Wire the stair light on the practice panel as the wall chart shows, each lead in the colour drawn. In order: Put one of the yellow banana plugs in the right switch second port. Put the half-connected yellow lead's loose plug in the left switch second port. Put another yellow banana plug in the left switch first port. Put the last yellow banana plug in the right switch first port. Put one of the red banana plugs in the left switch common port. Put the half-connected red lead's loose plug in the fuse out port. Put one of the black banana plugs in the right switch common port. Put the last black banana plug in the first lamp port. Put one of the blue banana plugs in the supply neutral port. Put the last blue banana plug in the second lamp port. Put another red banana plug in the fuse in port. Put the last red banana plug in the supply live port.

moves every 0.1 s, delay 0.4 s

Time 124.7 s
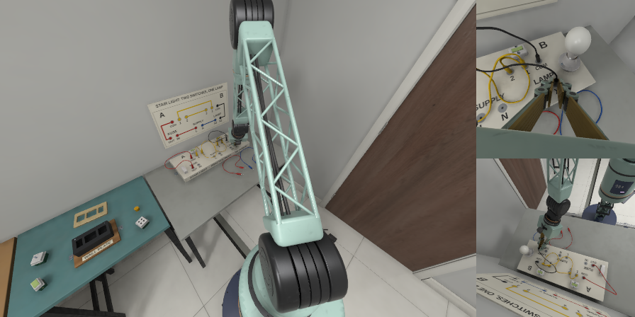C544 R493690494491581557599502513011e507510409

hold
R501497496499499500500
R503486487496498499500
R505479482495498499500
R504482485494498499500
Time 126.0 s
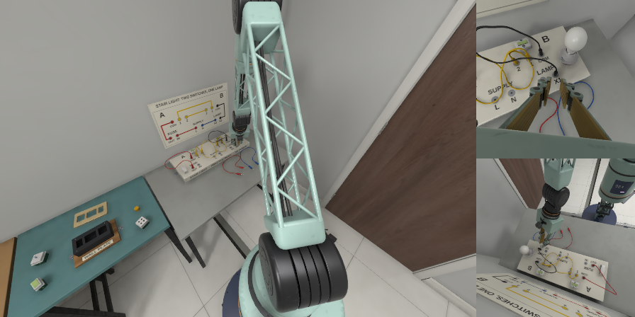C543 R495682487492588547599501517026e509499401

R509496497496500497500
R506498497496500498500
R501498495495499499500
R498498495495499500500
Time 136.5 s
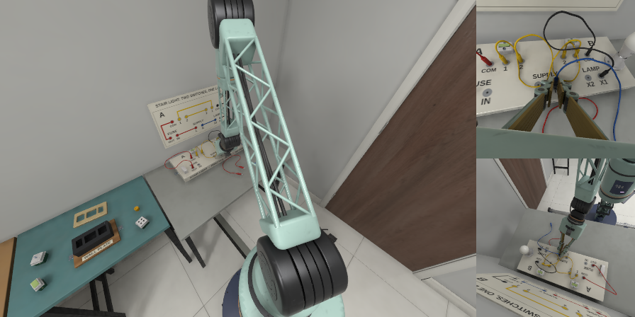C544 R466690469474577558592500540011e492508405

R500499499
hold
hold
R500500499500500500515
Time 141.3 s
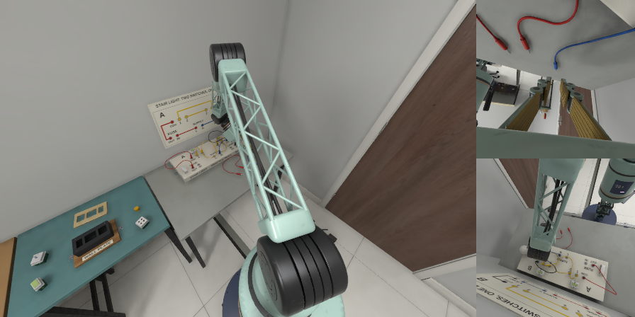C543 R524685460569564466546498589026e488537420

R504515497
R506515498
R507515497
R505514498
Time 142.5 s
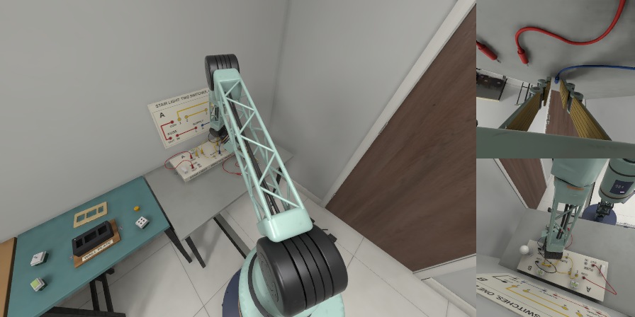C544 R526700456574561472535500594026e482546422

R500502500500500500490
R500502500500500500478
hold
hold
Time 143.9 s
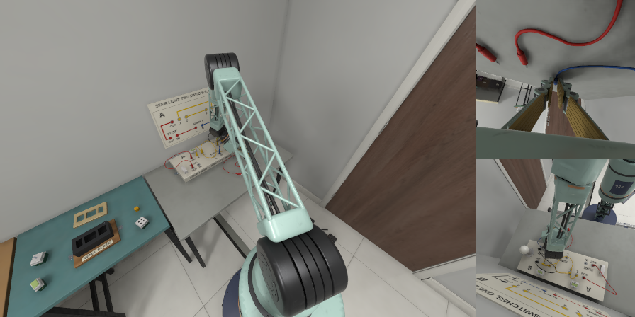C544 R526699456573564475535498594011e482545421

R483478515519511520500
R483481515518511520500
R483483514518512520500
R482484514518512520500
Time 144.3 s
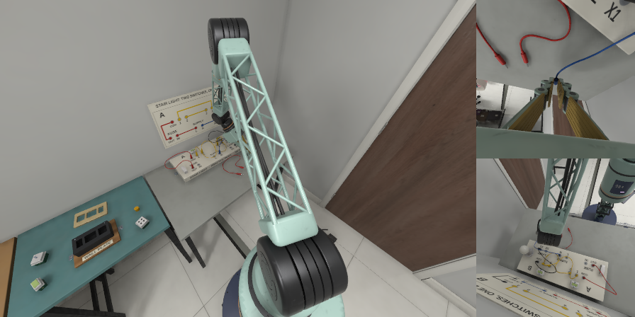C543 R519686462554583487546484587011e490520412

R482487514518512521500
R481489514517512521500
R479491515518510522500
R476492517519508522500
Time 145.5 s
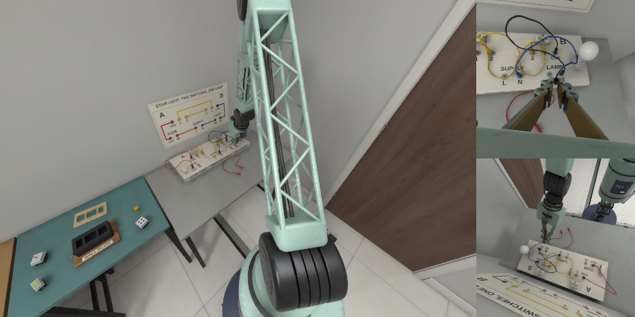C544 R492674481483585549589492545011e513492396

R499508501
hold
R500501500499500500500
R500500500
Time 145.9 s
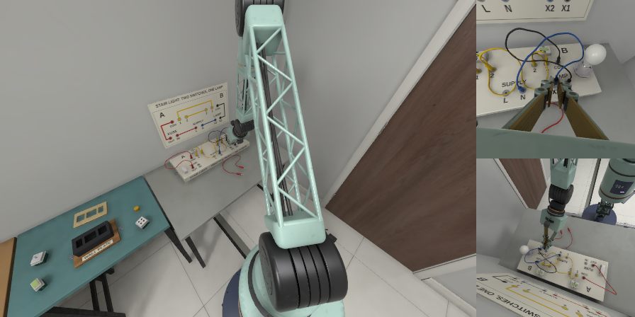C544 R486681485476579556592500540011e512501403

hold
hold
hold
R500502500502500502500
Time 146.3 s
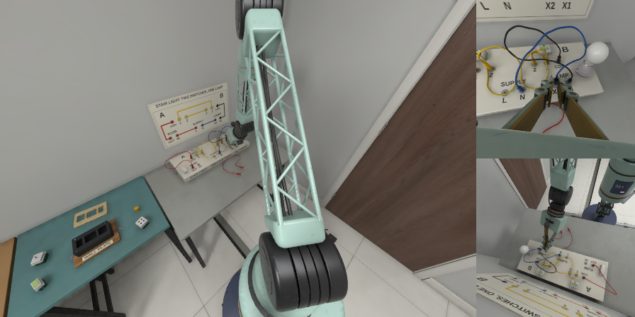C543 R486683486475579556592500540011e511503405

R501504500506500505500
R501506500509500508500
R501506500508500507500
R501506500
R501506499
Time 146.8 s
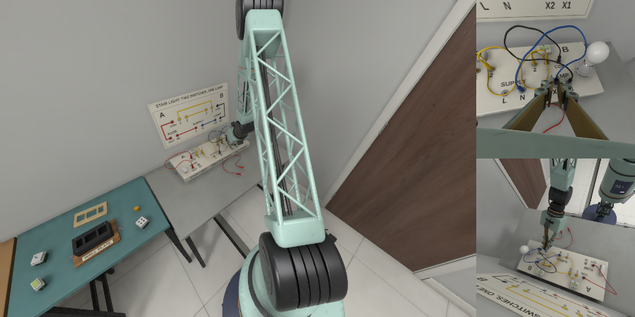C543 R486683486474578557592501540011e512503405

R500506499
R500508500
R500500500500500500500
R499500501498500499500
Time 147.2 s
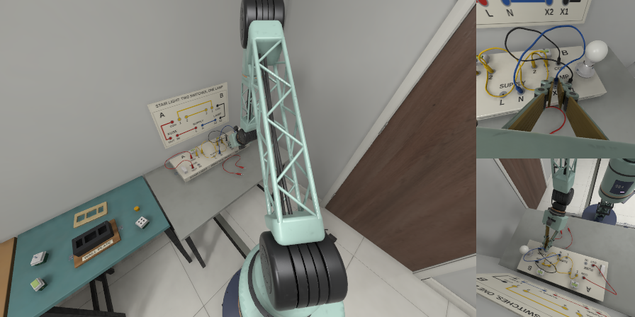C543 R486685486469571564592504540011e515509410

R499500501
hold
hold
R500501499501500501500
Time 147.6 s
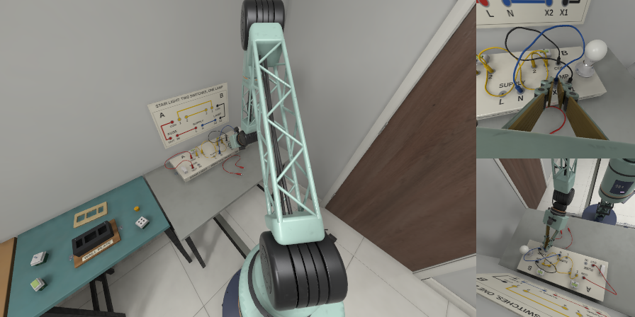C544 R486685485468569565592504540011e515511411

hold
hold
R500499501499500499500
R500497501
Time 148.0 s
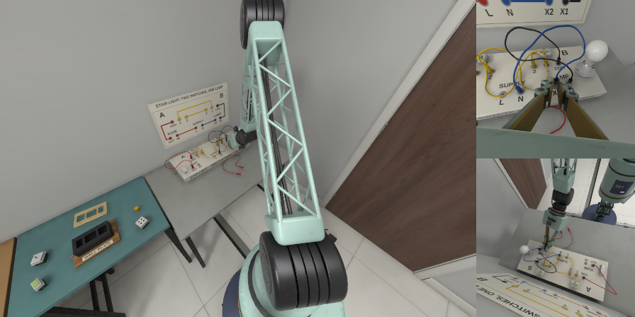C543 R486685486469570564592504540011e515510410

R499495500499500499500
R499495500496500498500
R499495500493500496500
R500497500493500496500
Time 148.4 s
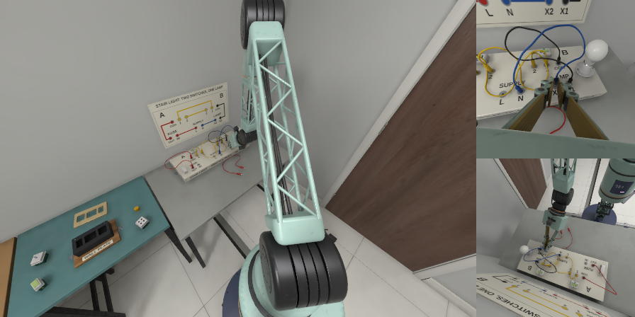C544 R486685486469571564592504540011e515510410

hold
hold
hold
hold
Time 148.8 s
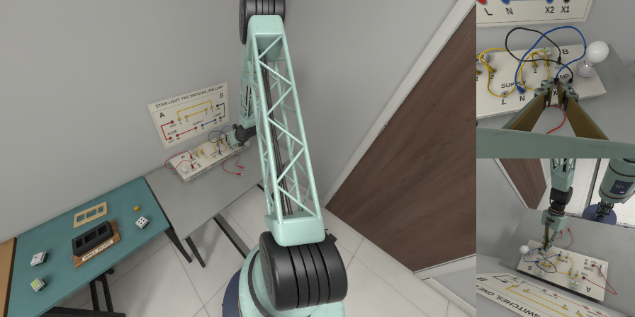C544 R486683486471575559592504540011e514506407

hold
R501501500
R501503500
R500505500
R500506500
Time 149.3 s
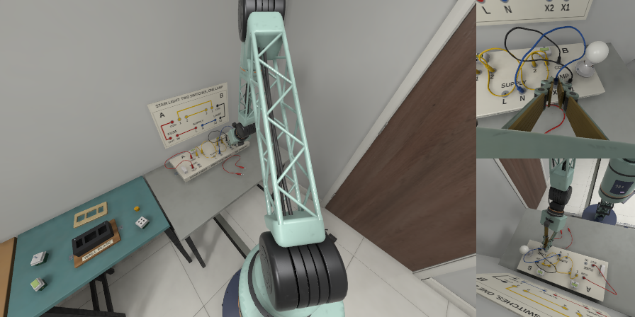C544 R486683486472577558592503540011e513504406

R500505500
R500506500
R500506500
R500506500
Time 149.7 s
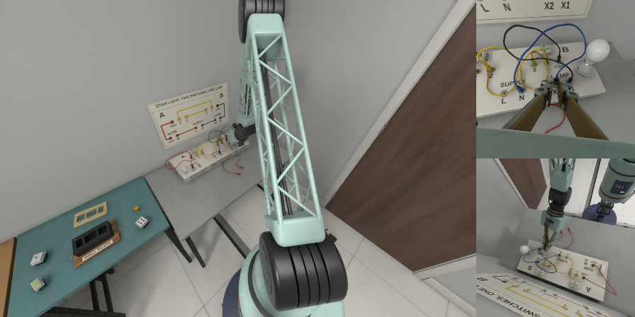C544 R486685486472576558592503540011e513506407

R500508500
R500509500
R500509500
R500509500
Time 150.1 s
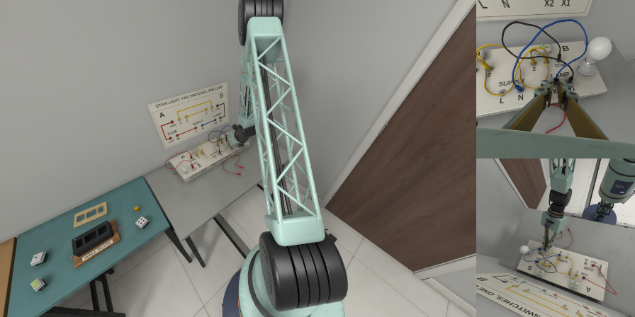C543 R486686486472576558592503540011e513507408

R500511500499500499500
R499513500
R499514499
R500516499
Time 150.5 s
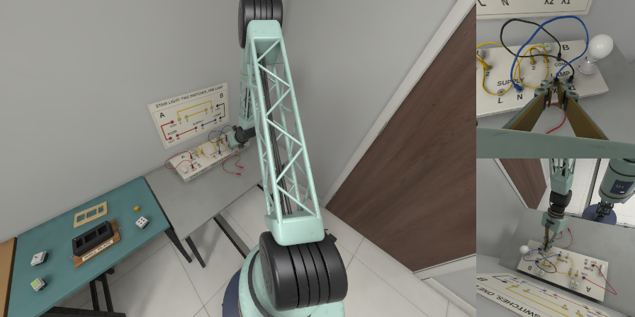C543 R486688486472576559592503540011e513509410

R500514499
R500516499
R500501501500500500500
R500501500498500500500
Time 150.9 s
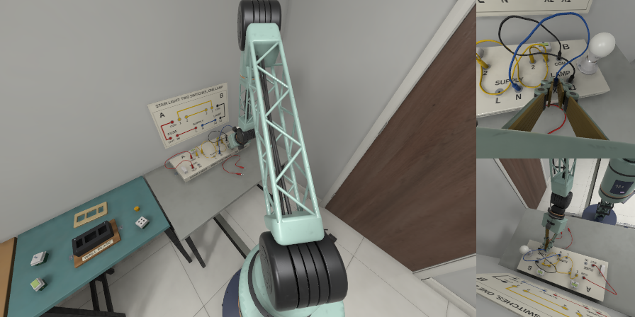C543 R486690486472575560592503540011e513511411

hold
hold
hold
hold
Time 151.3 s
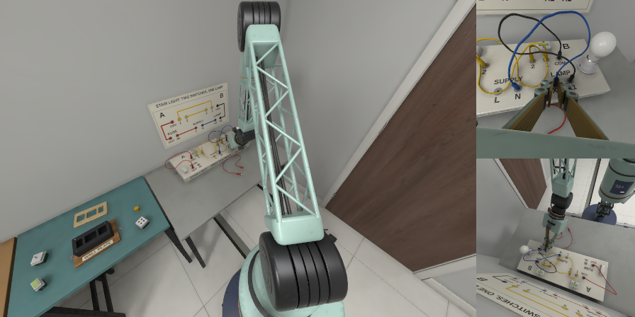C544 R486690486472575560592502540011e513512411

R500500499497500500500
R500499499
hold
hold
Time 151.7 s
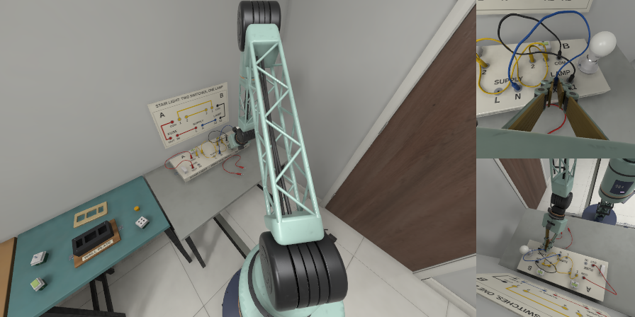C543 R486690486472576559592502540011e513511411

R500499499500500500515
hold
hold
hold
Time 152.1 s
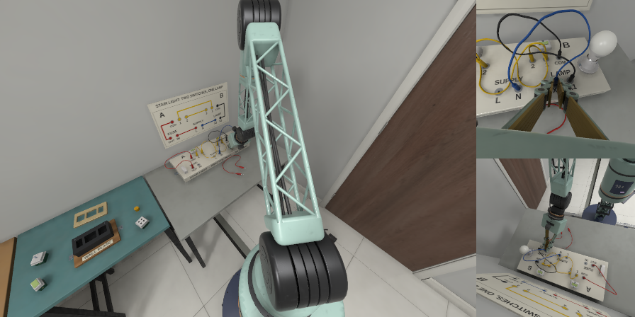C544 R486690486473577558592503540011e513510410

hold
hold
R502495495499499499500
R505485486498498497500
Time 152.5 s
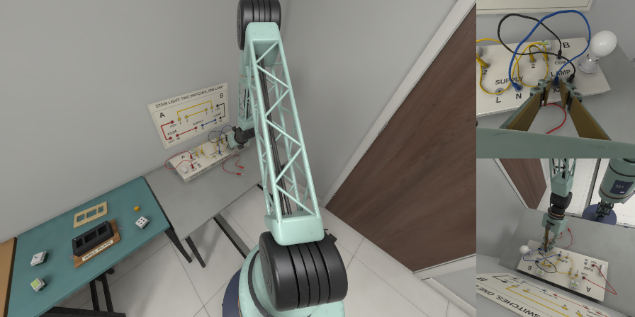C543 R486690486473577558592503540026e512510410

R507477477495495493500
R506477471490491487500
R505480469487488482500
R503483468484489480500
R504487472485492481500
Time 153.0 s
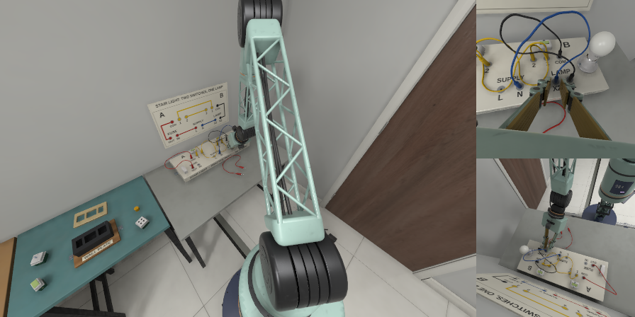C544 R487688484473578557591502541026e513507408

R503493479487495485500
R501496483489497488500
R499498484490497490500
R498497484490496489500
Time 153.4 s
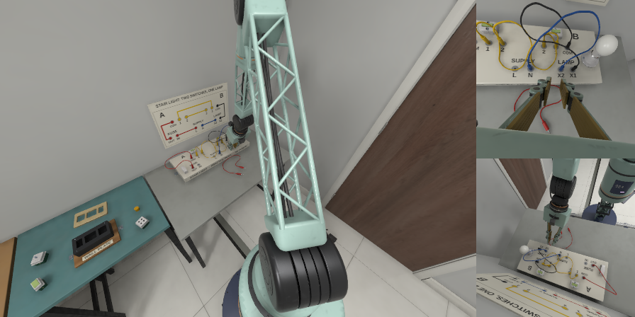C543 R489678470486591539583489555026e508490394

R500498480488493485500
R499499478486490482500
R499501477485488481500
R499501478485487480500
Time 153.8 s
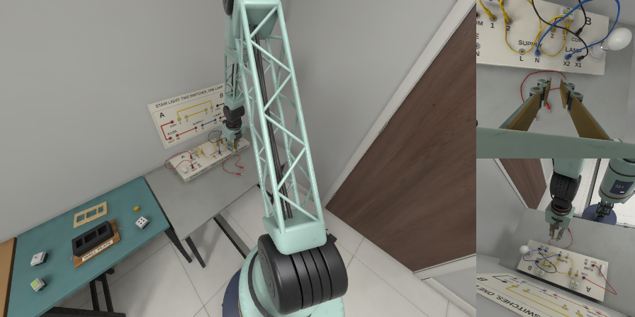C544 R490676463498596526578485561026e503489391

R499503479485487480500
R498504480485487480500
R499506480485488480500
R498508480485488479500
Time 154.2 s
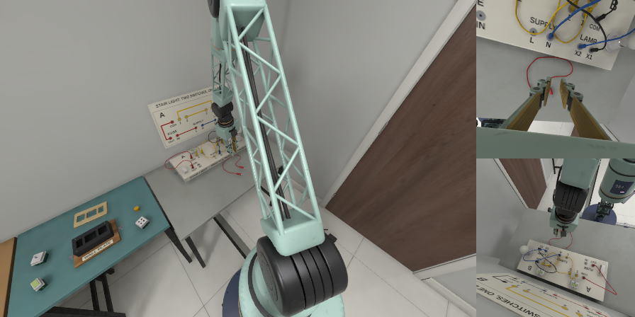C543 R490676455517598510565481573026e493490390

R499510481485488479500
R499511481485489479500
R500513481485489479500
R500516481485491480500
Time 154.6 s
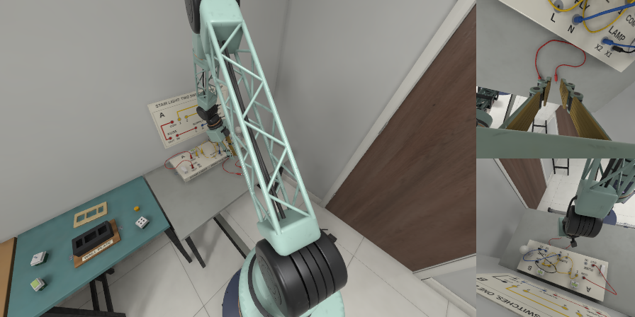C543 R489677446541591496546483587026e479499393

R503519481488494485500
R505520484492496490500
R506516489496498495500
R502512495498500498500
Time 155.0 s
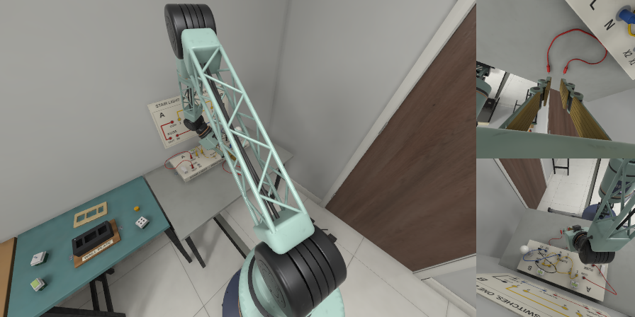C543 R489681438565575487527493596026e462516398

R502506498
R501504499
hold
hold
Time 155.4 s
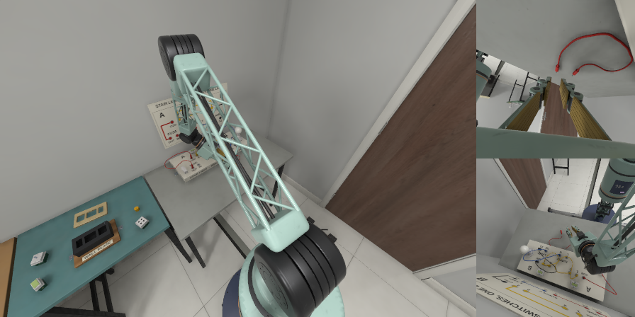C544 R491688432577561483520501598026e453530401

hold
hold
R505510499
R510520499501500500500
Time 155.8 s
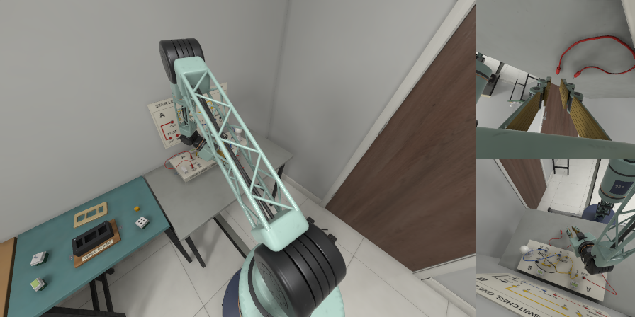C543 R491690431577561482521502598026e453532402

R511524499
R508519499502499500500
R504515499
R502512499
hold
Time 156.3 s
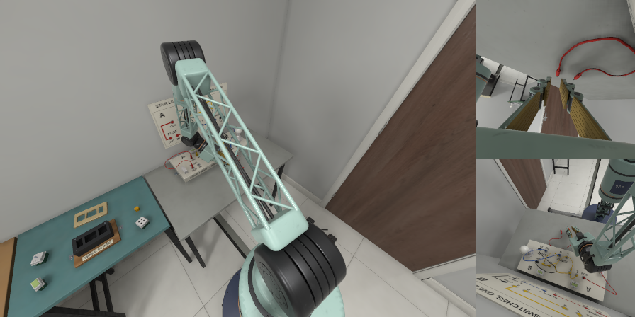C543 R493694431577561482521502598026e453535404

R501502500
R501502500500500501490
R500502500500500501490
R500502500500500500490
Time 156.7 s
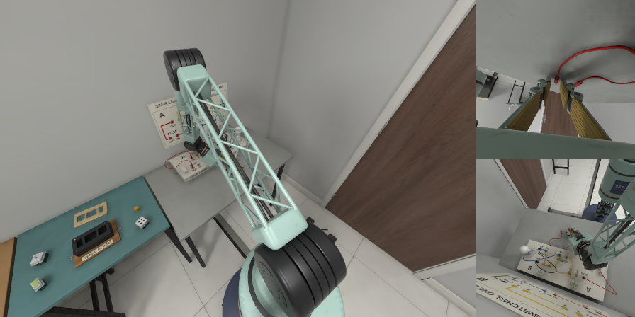C543 R495700431577561484521500598026e453540406

R501501500500500500482
R501501500
hold
hold
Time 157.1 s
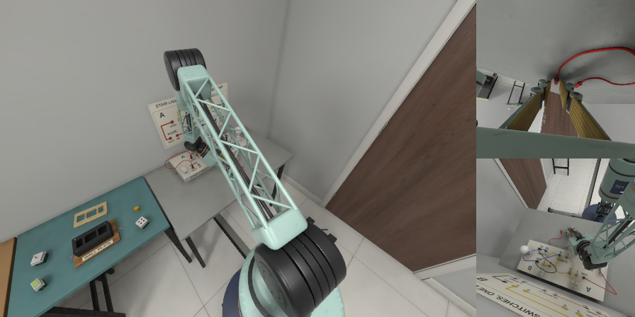C543 R495701431577562484521500598018e453539406

hold
R494490501503502504500
R488479503506504509500
R482470505509507516500
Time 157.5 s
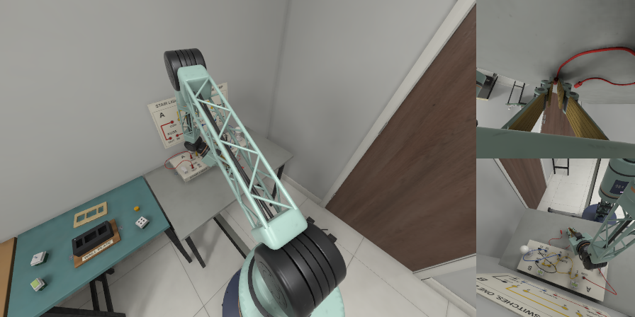C543 R495701431577562484521500598011e453539406

R480471506512511521500
R479473507513513523500
R479475507513514524500
R478477506512514524500
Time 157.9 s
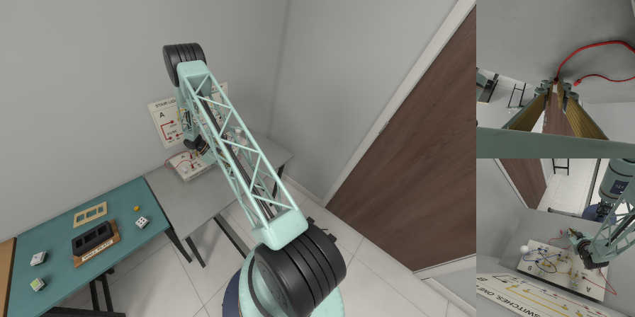C544 R493697431574566485523497597011e455533404

R477479506513515523500
R475482505513515523500
R474484505513515522500
R472486504514514523500
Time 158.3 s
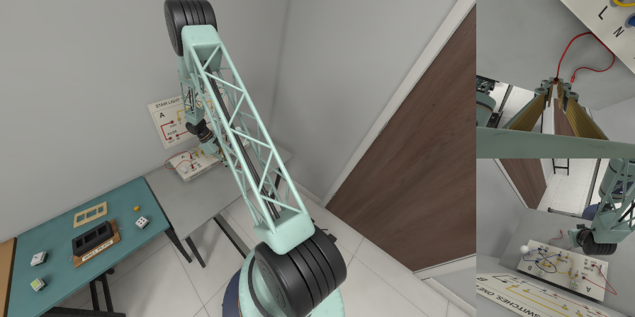C543 R485686434550586490539488591011e467508395

R469487504515513523500
R464489503516509523500
R460491503517505522500
R457495502518504521500
